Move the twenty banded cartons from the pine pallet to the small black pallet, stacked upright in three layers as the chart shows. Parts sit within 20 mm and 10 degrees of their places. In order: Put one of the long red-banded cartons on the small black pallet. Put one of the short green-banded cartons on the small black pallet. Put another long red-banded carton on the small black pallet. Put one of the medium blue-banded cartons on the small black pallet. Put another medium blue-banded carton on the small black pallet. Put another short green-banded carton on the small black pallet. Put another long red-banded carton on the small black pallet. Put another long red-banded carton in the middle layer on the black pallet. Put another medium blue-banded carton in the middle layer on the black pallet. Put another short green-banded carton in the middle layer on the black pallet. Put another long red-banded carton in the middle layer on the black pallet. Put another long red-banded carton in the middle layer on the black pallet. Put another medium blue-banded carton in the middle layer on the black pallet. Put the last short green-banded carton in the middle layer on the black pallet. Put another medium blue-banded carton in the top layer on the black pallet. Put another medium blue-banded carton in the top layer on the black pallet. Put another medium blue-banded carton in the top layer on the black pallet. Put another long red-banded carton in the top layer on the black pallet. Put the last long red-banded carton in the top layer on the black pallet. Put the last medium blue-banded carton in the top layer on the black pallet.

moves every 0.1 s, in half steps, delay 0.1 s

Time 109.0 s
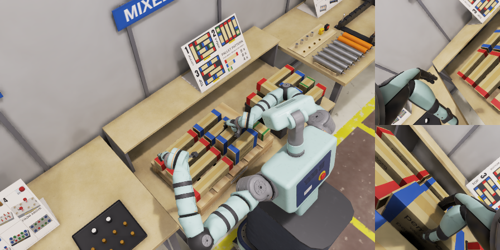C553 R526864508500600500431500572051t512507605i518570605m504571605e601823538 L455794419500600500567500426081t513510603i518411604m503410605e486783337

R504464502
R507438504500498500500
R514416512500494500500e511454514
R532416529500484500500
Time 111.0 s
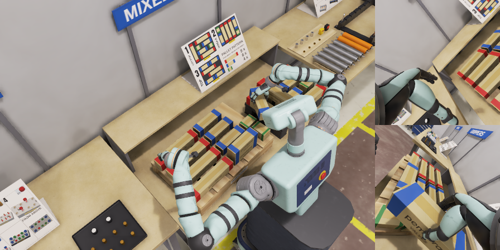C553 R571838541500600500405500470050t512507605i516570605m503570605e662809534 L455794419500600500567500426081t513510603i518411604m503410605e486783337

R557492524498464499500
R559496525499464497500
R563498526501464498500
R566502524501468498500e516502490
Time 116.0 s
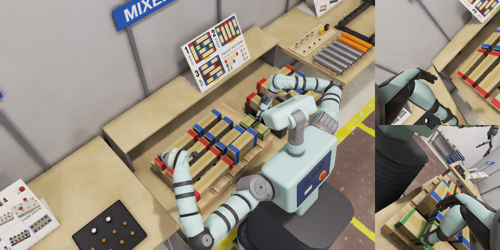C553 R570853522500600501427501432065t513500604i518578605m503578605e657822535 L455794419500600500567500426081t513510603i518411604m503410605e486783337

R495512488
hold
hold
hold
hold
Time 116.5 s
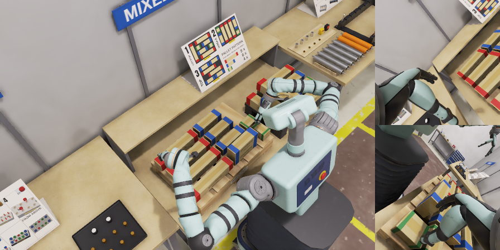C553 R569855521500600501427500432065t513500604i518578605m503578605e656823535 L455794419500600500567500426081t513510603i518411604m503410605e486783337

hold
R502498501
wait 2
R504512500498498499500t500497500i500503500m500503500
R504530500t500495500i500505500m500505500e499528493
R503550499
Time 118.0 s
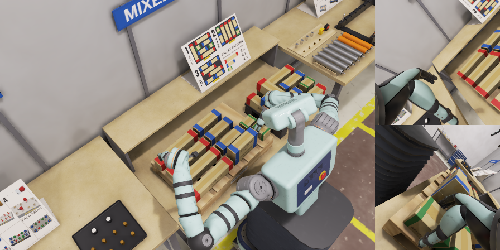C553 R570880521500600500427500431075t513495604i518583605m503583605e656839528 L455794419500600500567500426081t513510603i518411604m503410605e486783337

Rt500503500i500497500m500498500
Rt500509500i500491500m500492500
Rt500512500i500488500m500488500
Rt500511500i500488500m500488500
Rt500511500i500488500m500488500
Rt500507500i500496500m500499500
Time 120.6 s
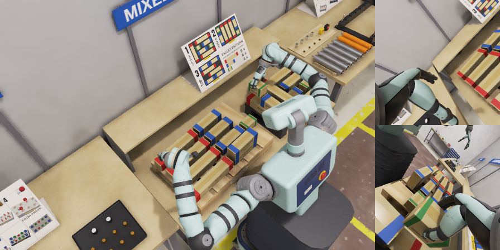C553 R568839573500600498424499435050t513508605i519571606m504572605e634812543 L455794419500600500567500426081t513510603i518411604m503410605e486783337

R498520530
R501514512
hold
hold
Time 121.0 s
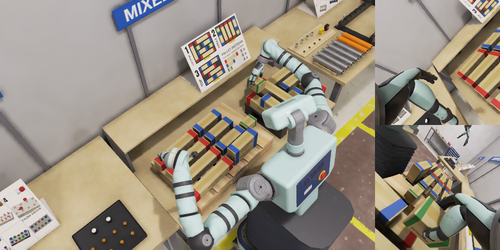C553 R568842579501600499424500435050t513508605i519571606m504572605e630813544 L455794419500600500567500426081t513510603i518411604m503410605e486783337

hold
R503512499502502501500
R503528499
R501548498500502500500
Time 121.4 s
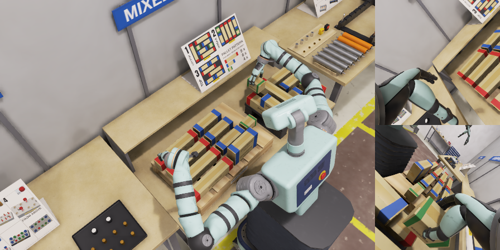C553 R568844579500600500424500435050t513508605i519571606m504572605e631815543 L455794419500600500567500426081t513510603i518411604m503410605e486783337

R501562498
R501568498
R501564498
R501546498
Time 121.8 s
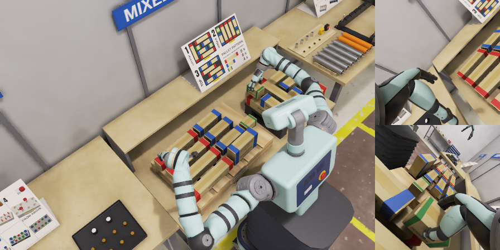C553 R568859579501600500423500436050t513508605i519571606m504572605e630822542 L455794419500600500567500426081t513510603i518411604m503410605e486783337

R503526499
R504512497t506543485
hold
hold
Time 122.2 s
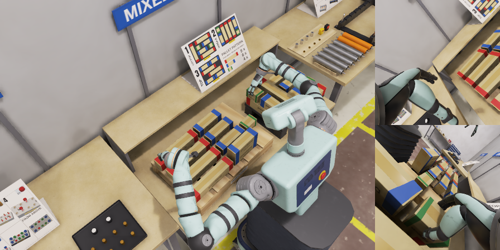C553 R568865579500600500423500436050t514508605i519571605m504572605e630824541 L455794419500600500567500426081t513510603i518411604m503410605e486783337

hold
R501498498t503534492i498477496m500488498
Rt501512499i499492500m500496500
R501496498t500499500i500501500m500501500
Rt500499500i501501500m500501500
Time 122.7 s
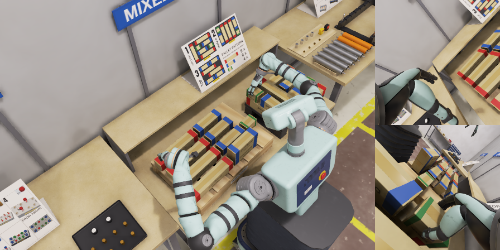C553 R568864579501600500423500436054t514506605i519573606m504573605e630824541 L455794419500600500567500426081t513510603i518411604m503410605e486783337

R503494499t500499500i501502500m500502500
R503488499t500499500i500502500m500502500
R501480498t500496499i500505500m500506500
R500472496t499491499i499509500m500509500
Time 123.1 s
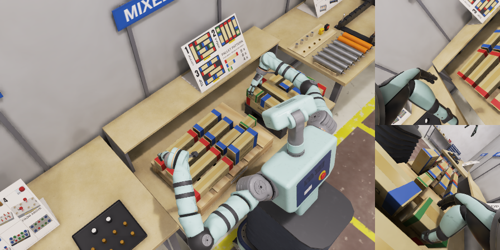C553 R568862579501600500423500436061t514503604i519577606m504577605e630823542 L455794419500600500567500426081t513510603i518411604m503410605e486783337

R491452487499504502500t499494500i499506500m500506500
R477434473497508501500t499498501i499502500m499502500
R459434456497512501500i499497500m499498500
R445442440497518501500t500502500m500497500
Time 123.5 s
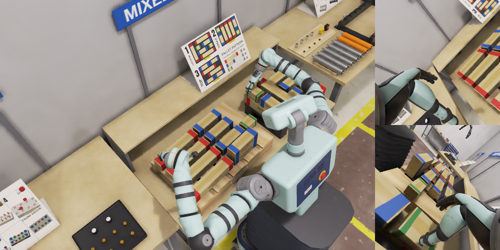C553 R560849572500600499419500442068t513499605i518580606m503580606e632819542 L455794419500600500567500426081t513510603i518411604m503410605e486783337

R435450433496522500500t500502500m500497500
R432456429495526502500
R432460429495528502500
R432464429495530502500
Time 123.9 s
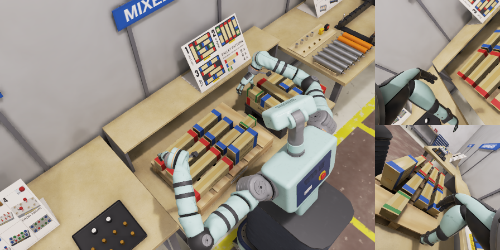C553 R547841559500600496410498457065t513500605i518579606m503578606e630817543 L455794419500600500567500426081t513510603i518411604m503410605e486783337

R431470426495532502500
R430474425495534502500e462502501
R430480425495536502500
R431484428495536502500
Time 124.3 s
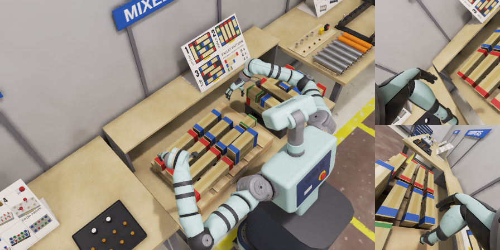C553 R531836543499600493402497482065t513500605i518579606m503578606e622816544 L455794419500600500567500426081t513510603i518411604m503410605e486784337

R432490429494534504500
R433498427494534504500
R434504430495536502500
R434508430495536502500
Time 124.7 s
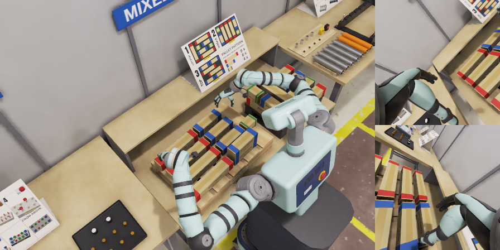C553 R513836526495599489401496512065t513500605i518579606m503578606e610814543 L455794419500600500567500426081t513510603i518411604m503410605e486783337

R432514429495536502500
R432522429495536502500e419512469
R432528429495536502500
R434534430496534503500
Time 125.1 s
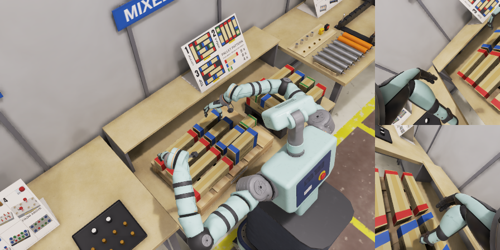C553 R497842511492599486408497538065t513500605i518579606m503578606e593815537 L455794419500600500567500426081t513510603i518411604m503410605e486783337

R436540431496532503500
R435544433496530503500
R437548433497528501500
R439550434497528501500
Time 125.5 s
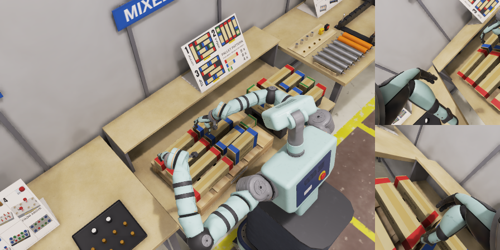C553 R484851498489598486417499556065t513500605i518579606m503578606e575819525 L455794419500600500567500426081t513510603i518411604m503410605e486783337

R440552435497526501500
R442554436499522502500
R449552444499518502500
R459550456499514502500
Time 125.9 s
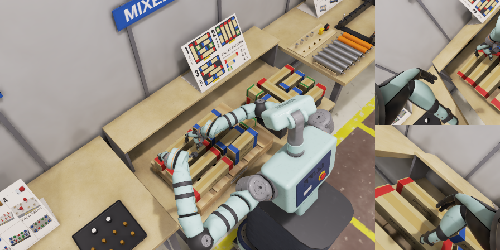C553 R470863485487598485428500569065t513500605i518579606m503578606e562823508 L455794419500600500567500426081t513510603i518411604m503410605e486783337

R476542472501508503500
R489532486501504503500
R496516494
hold
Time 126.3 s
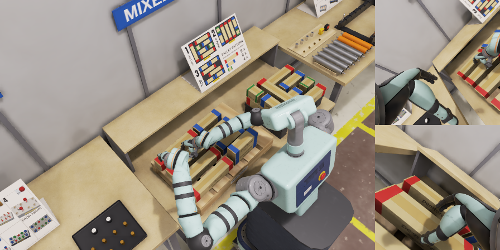C553 R466870481485598486431500572065t513500605i518579606m503578606e558825500 L455794419500600500567500426081t513510603i518411604m503410605e486783337

R504498500
R504498500
hold
hold
R504506500t500498500i500502500m500502500
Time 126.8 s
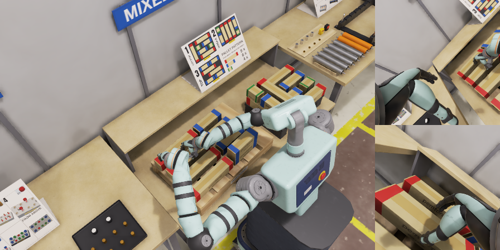C553 R466870481485598486431500572065t513500605i518579606m503578606e558825500 L455794419500600500567500426081t513510603i518411604m503410605e486783337

R504516500
R504528502498500499500
R504534502
R504528500
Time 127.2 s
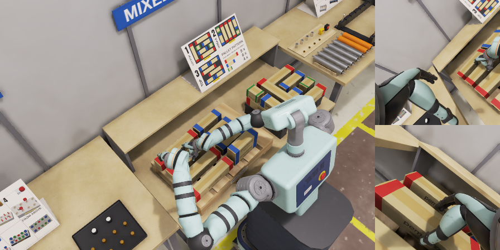C553 R466877481485598485431500572069t513498605i518581606m503580606e559828499 L455794419500600500567500426081t513510603i518411604m503410605e486783337

R504520500
R503508499
hold
hold
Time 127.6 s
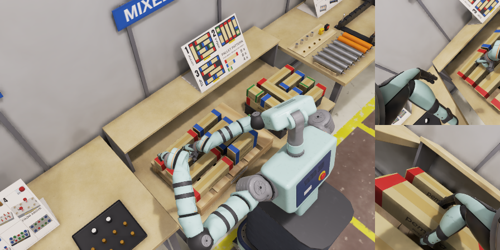C553 R466880481485598485431500572069t513498605i518581606m503580606e559830498 L455794419500600500567500426081t513510603i518411604m503410605e486783337

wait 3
R504496502
hold
R504496500
hold
hold
Rt500505500i500496500m500495500
Rt500510500i500490500m500489500
Rt500511500i500490500m500488500
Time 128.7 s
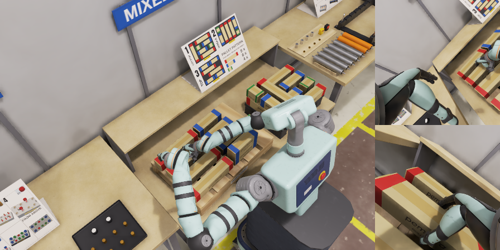C553 R467880481485598485431500572061t513502605i518576606m503575606e559830499 L455794419500600500567500426081t513510603i518411604m503410605e486783337

Rt500510500i500490500m500488500
Rt500499500i500501500m500500499
Rt500516499i500492500m500495499
Rt502533494i499482498m500490498
Rt503544487i499473495m500485497
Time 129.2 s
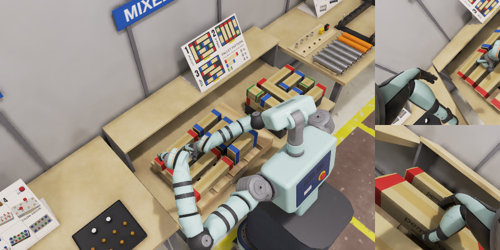C553 R467880481485598485431500572053t513506605i518572606m503572605e559830499 L455794419500600500567500426081t513510603i518411604m503410605e486783337

R502488501
R502472501t504543486i500472494m501482496
R503446499i500471494e494474513
R504420500e492462516
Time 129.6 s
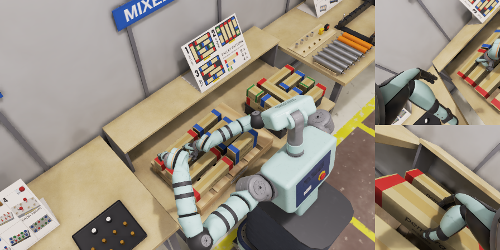C553 R466875481485598485431500572051t513508605i518572606m504572605e559827500 L454794419500600500567500426081t513510603i518411604m503410605e486783337

R507402504e496458518
R512396508e497458519
R524406523e507464535
R541418547e525472557
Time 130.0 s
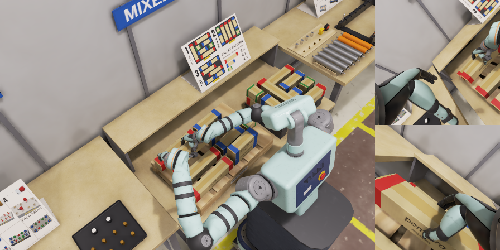C553 R469855483485598485431500572051t513508605i519572606m504572605e559819506 L455794419500600500567500426081t513510603i518411604m503410605e486783337

R556430563e540480569
R564438569e549484569
R569444569500502500500e552484566
R570448570500506500500e555482560
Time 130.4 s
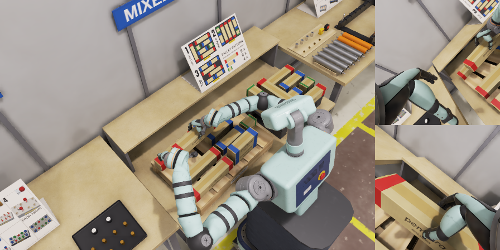C553 R482842498484598485431500572051t513508605i519572606m504572605e570815522 L455794419500600500567500426081t513510603i518411604m503410605e486783337

R570450570501512498500e554478553
R571450568501518498500e554474549
R574454567498522499500e556472545
R576456568499524497500
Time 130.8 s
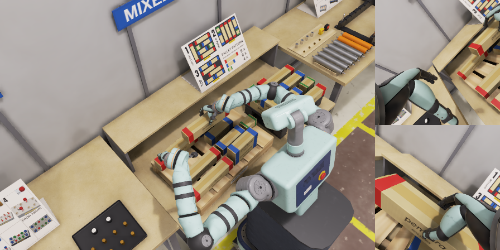C553 R497833512482598487440500580051t513508605i519572606m504572605e584810533 L455794419500600500567500426081t513510603i518411604m503410605e486783337

R577458569501526498500
R578460567500530500500
R581464566500532500500
R583468567501532498500
